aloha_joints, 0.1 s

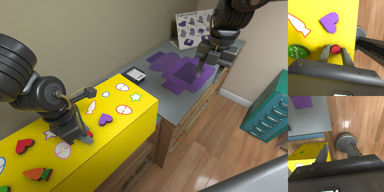R joints 142 48 -130 120 -75 28 28, 436 -364 349, 0 0 -100, -81 -59 0, 50. L joints 118 18 -107 132 -58 8 -52, 387 79 266, 4 -17 -98, -97 -22 0, 37. Torso joints 759. Base. Head -18 47. Camera 126 -25 674, 65 -21 -73, -31 -95 0
[2.054, 0.314, -1.865, 2.308, -1.020, 0.144, -0.911, 0.34, 2.470, 0.834, -2.275, 2.095, -1.311, 0.496, 0.488, 0.45, 0.759, 0.000, 0.000, 0.000, -0.316, 0.817]

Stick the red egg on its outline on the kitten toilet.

[2.071, 0.321, -1.855, 2.307, -1.022, 0.166, -0.911, 0.38, 2.471, 0.834, -2.274, 2.096, -1.311, 0.496, 0.489, 0.45, 0.759, 0.000, 0.000, 0.000, -0.316, 0.817]
